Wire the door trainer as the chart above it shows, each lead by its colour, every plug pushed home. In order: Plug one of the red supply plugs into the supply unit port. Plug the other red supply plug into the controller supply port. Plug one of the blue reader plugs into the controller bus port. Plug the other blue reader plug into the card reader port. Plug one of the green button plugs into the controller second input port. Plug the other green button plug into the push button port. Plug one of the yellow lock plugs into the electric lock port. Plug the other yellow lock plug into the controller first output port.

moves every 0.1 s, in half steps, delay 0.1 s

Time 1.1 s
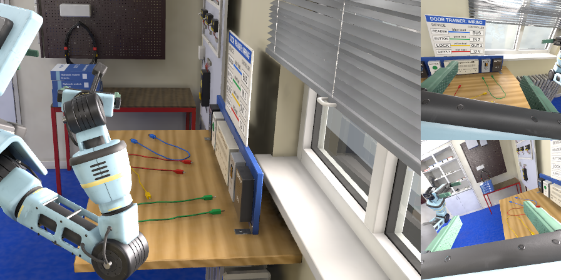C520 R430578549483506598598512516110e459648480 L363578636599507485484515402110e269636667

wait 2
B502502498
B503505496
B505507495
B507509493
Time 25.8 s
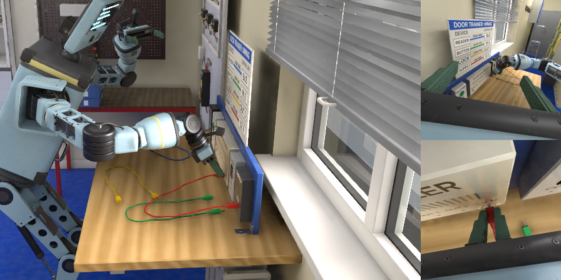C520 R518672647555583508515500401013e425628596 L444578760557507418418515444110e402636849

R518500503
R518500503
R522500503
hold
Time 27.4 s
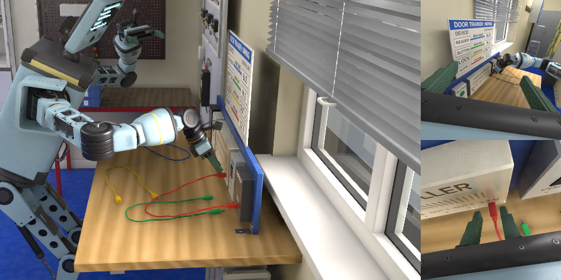C520 R513664649557582511518500402032e421625592 L444578760557507418418515444110e402636849

R464490566502466502500
R469504574502462502500
R469506574500462500500e508498507
R467504574500462500500
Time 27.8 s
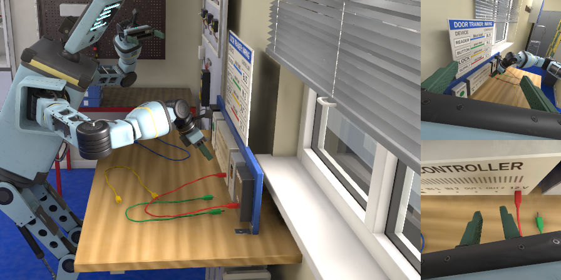C520 R504661662552582525543500410032e422625593 L444578760557507418418515444110e401636849

R467504572502464500500
R467506574502462500500
R469506572500462500500
R467504572500462500500
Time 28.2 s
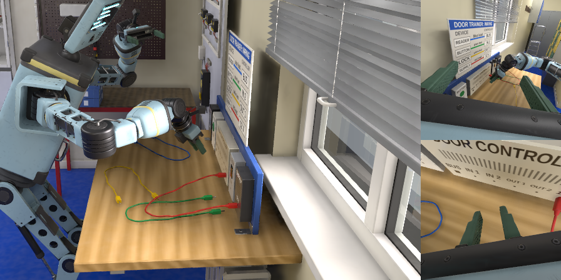C520 R496662678543582539567500425032e426626596 L444578760557507418418515444110e401636849

R467504572502462500500
R467504572502464500500e524504526
R465506572500464500500e526500528
R465504572500462500500
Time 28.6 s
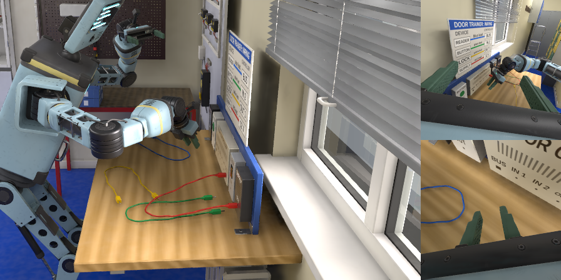C520 R488663694531581549585500447032e431627602 L444578760557507418418515444110e402636849

R465504570502462500500
R465504570502462500500
R465506570500462500500
R465506570500464502500
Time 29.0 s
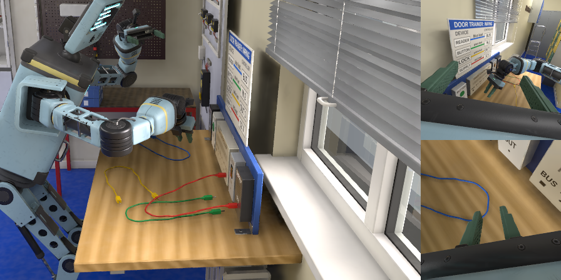C520 R480664709515581556596500474032e437630611 L444578760557507418418515444110e402636849

R463506570502464502500
R463504568502462500500
R464504566500462500500
R465504568500464500500e526502558
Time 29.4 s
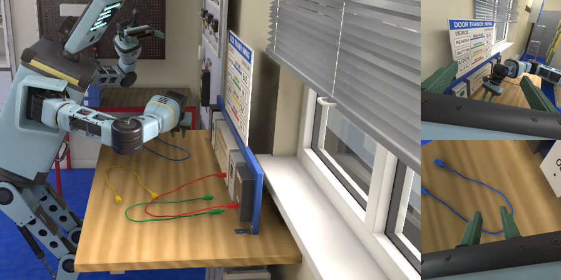C520 R472665724499581558600500502032e443632622 L444578760557507418418515444110e402636849

R465504568502464500500e524502562
R464504566502462500500
R464506566502462500500
R464506566500464502500
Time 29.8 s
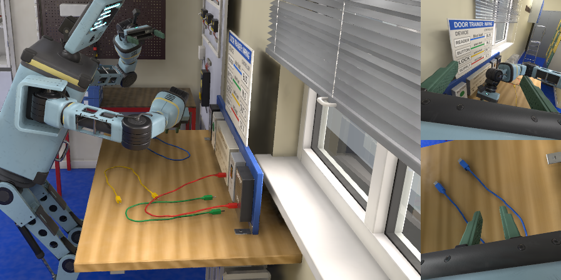C520 R464666738482581556595500530032e448633637 L444578760557507418418515444110e401636849

R465504568500464500500
R466504566500462500500
R464506566502462500500
R463510570502466500500
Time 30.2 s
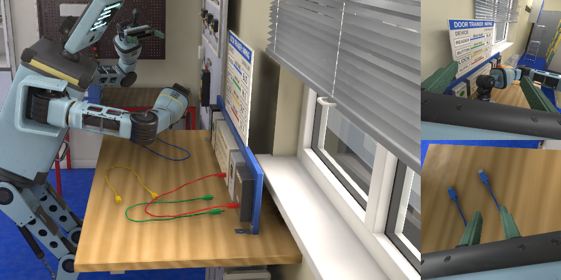C520 R456667753467581549583501556032e450634655 L444578760557507418418515444110e402636849

R463516570500470500500
R470522558500480500500
R479524541
R491516519
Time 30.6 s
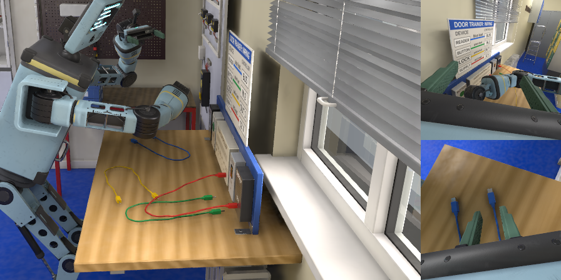C520 R449671766458580542571501570032e449636670 L444578760557507418418515444110e402636849

hold
hold
hold
R492508505498500498497
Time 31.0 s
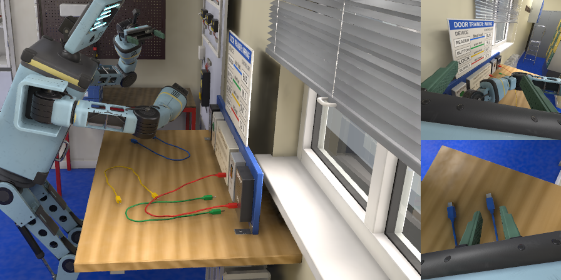C520 R448672768458580542571500570032e449636670 L444578760557507418418515444110e401636849

R483520513498500498494
R477536520498500498500
R474546524498500496500
R481542519498500498500
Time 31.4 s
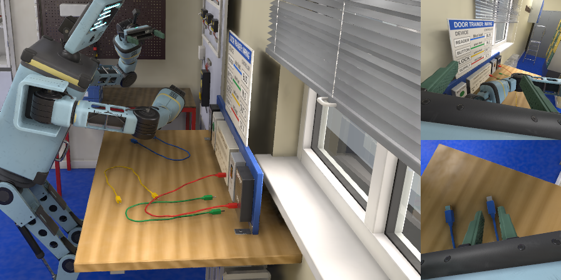C520 R444678771459582541571500570026e447639673 L444578760557507418418515444110e401636849

R491534507
R498522502
R498512502
R498506502
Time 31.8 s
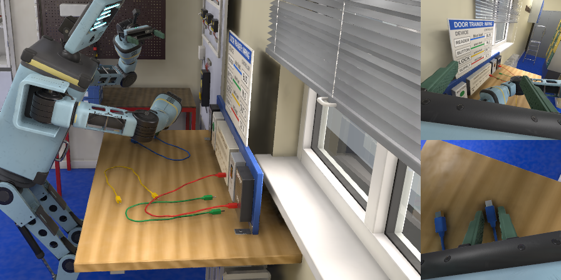C520 R442684773460582541571500570026e447642675 L444578760557507418418515444110e401636849

hold
hold
R500500498500500500474
hold
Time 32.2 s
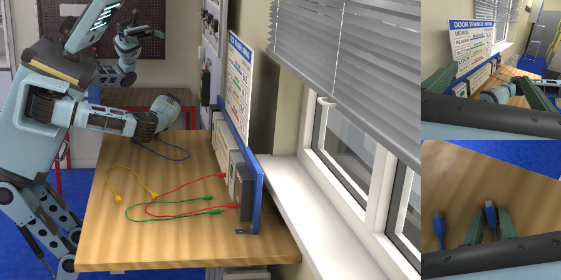C520 R442685773460582541571500570026e446642675 L444578760557507418418515444110e401636849

R500500500
hold
hold
hold
R500480500
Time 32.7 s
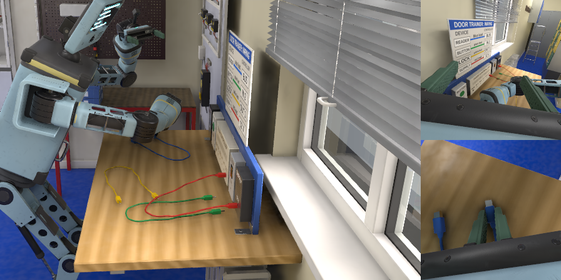C520 R442685773460582541571500570015e447642675 L444578760557507418418515444110e401636849

R500456500
R502426500
R502406498500502500500
R509416489500514500500
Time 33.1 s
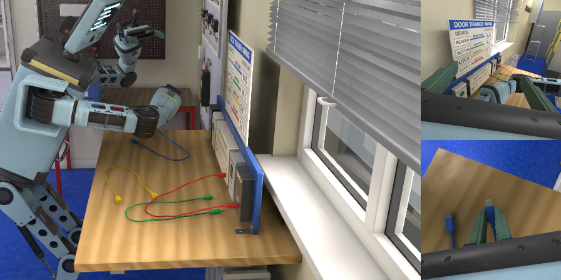C520 R442670773460582541572500570015e448634674 L444578760557507418418515444110e401636849

R520440475500526500500e513462457
R526468466502532500500
R528490464500536500500
R529502462500538500500
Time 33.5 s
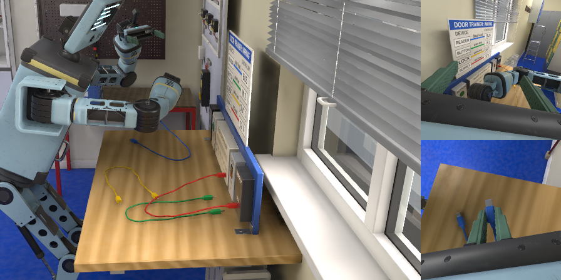C520 R447662766471582549586500551015e451629663 L444578760557507418418515444110e401636849

R529502462500538500500
R529502462500536500500
R529502462500536500500
R529502460500538500500
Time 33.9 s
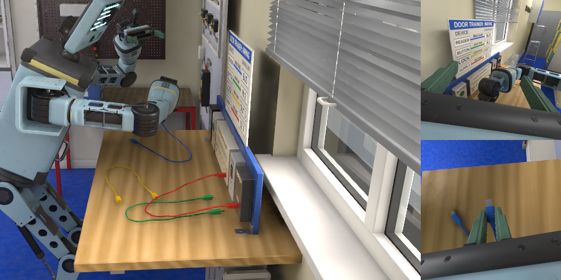C520 R453663758486582556597500525015e451628651 L444578760557507418418515444110e401636849

R529502460500538500500
R529502460500538500500
R529502460500538500500
R529500460498538498500
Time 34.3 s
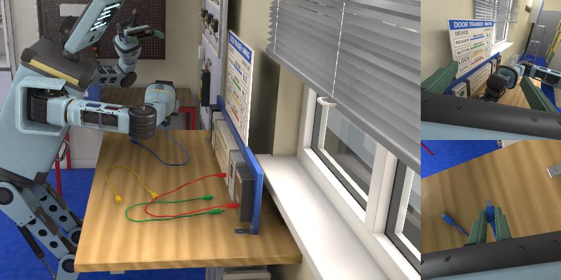C520 R460663749502582558600500496015e450627640 L444578760557507418418515444110e401636849

R529500460498538498500
R529502458500538500500
R529502458500538500500
R529502458500536500500
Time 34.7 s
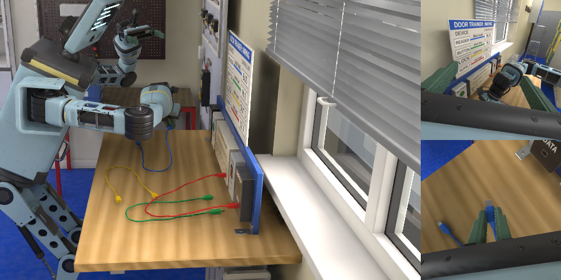C520 R466663740519582555595500467015e448625633 L444578760557507418418515444110e401636849

R527502458500536500500e492490473
R527502456500538500500
R527500456498538498500
R527502456498538500500
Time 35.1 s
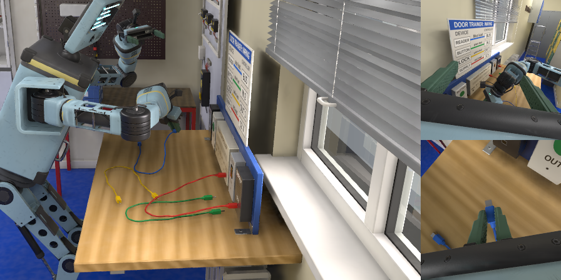C520 R472664731534582547582500442015e446624628 L444578760557507418418515444110e401636849

R527500456500538500500
R527502456500538498500
R525502456500538498500
R525502456500538500500
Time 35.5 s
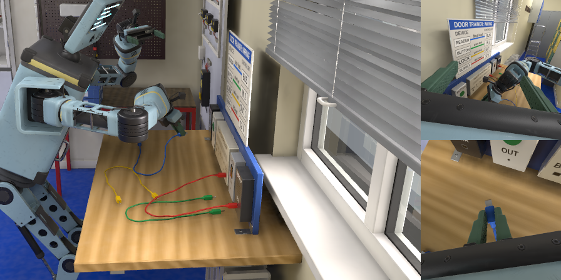C520 R479664721546581536562500421015e445624624 L444578760557507418418515444110e401636849

R525500456500538500500
R525502454498538500500
R525502454498536500500e498492494
R525502454500536500500e498492496
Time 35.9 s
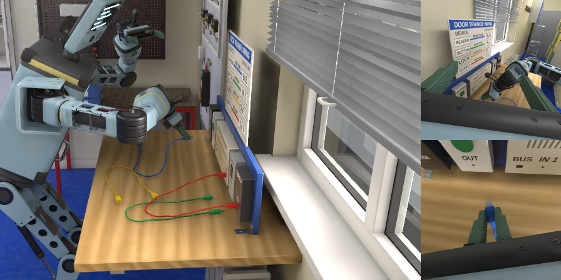C520 R485664711554582521537500407015e444624623 L444578760557507418418515444110e401636849

R529504456500536498500
R544526469500528500500
R559546484500520500500
R559538494
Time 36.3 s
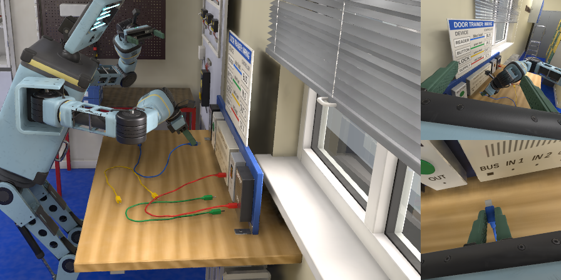C520 R494670705557581509516500401015e445626624 L444578760557507418418515444110e401636849

R546518501
R526504504
R508500503500500500500
hold
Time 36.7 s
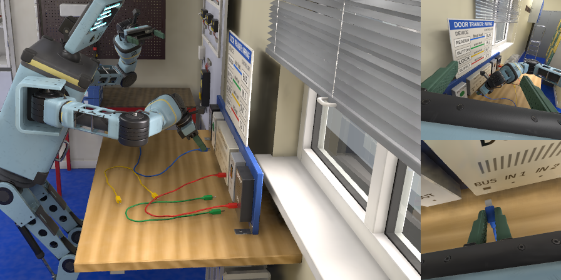C520 R501672705558581509515500401015e445628626 L444578760557507418418515444110e402636849

hold
R502500500
R510502499500502498500
R516502499
R520502501
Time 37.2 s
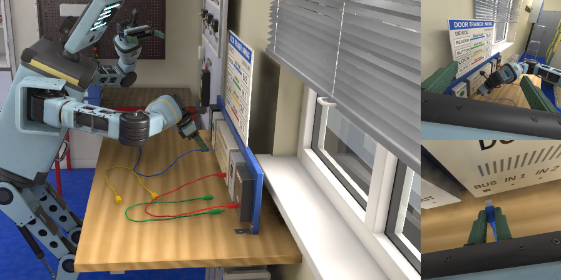C520 R503672705558581508514500401015e446628627 L444578760557507418418515444110e402636849

R520500503
R520500503
R520498503
R520500501
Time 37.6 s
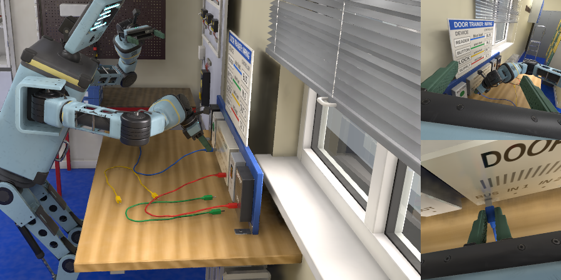C520 R507672706558581508514500401015e446628629 L444578760557507418418515444110e402636849

R522500503
R522500503
R522500501
R522500501
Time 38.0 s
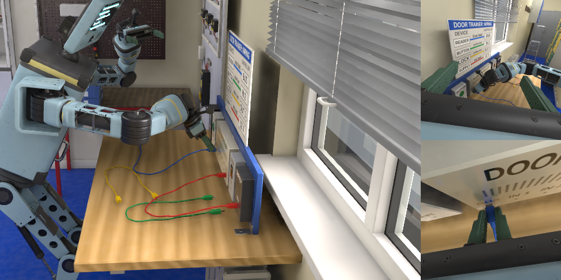C520 R510672706557582508514500401015e447628631 L444578760557507418418515444110e401636849

R516500501
R520500501
hold
hold
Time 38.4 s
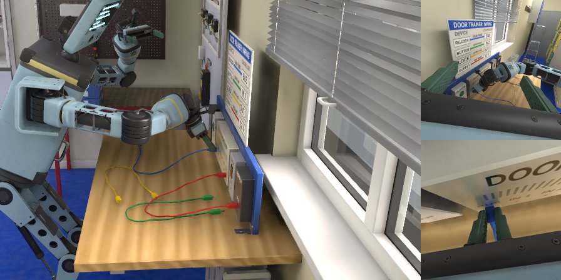C520 R510672706557582508514500401015e447628631 L444578760557507418418515444110e401636849

hold
R514500501
R508500501502500494512
R506500500
hold
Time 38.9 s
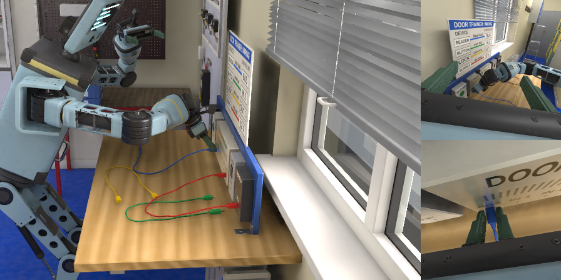C520 R511672706558581508514500401027e447628630 L445578760557507418418515444110e402636849

hold
R498500500500500500505
R488486499
R476468498
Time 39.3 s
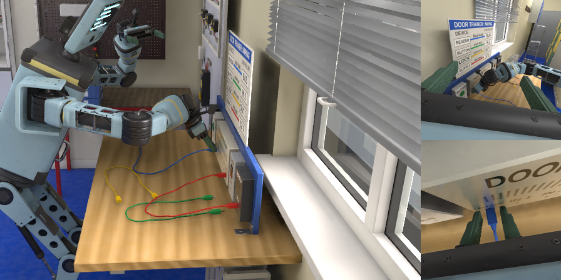C520 R510671706558581508514500401032e447628630 L444578760557507418418515444110e402636849

R458450503500494500500
R441442508500486500500
R439462518500476500500
R444490526500468500500
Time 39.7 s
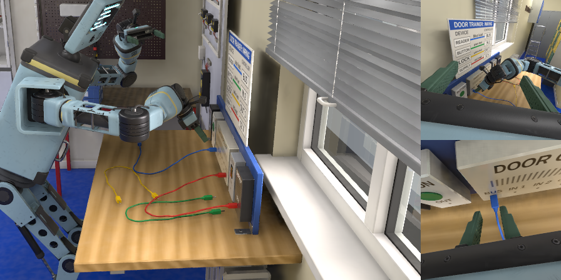C520 R498661708558580514524500403032e445624625 L444578760557507418418515444110e402636849

R448506531500464500500
R450508531500464500500e493500484
R450506533500464502500
R448504531502464502500
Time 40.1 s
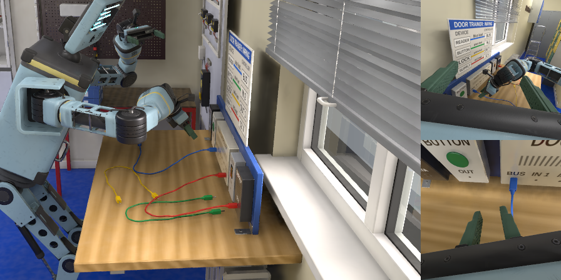C520 R487662714552581529549500413032e444624622 L444578760557507418418515444110e402636849

R448506531502464502500
R448508531500464500500
R448508531500464500500
R448506531500464500500
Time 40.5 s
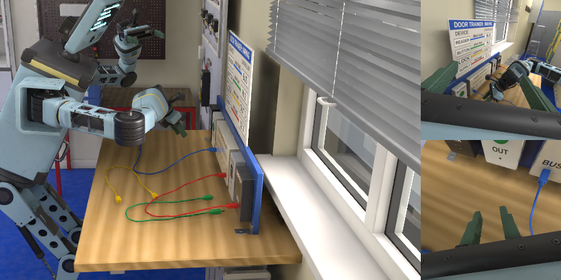C520 R475663720542580542571500430032e443626620 L444578760557507418418515444110e402636849

R446506528500464502500e498500496
R446506528502462502500e498498498
R446506528502462500500
R446508528500464500500
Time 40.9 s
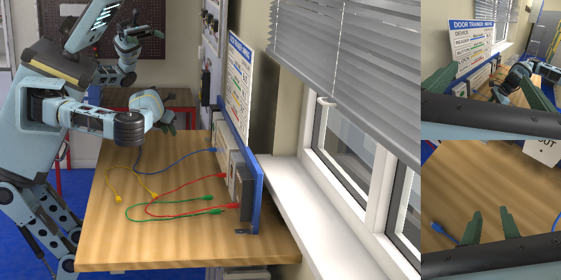C520 R463665726528580553588500452032e443626620 L444578760557507418418515444110e401636849

R446506530500464500500
R446506528500464502500
R444506528500464502500
R444506528500464500500
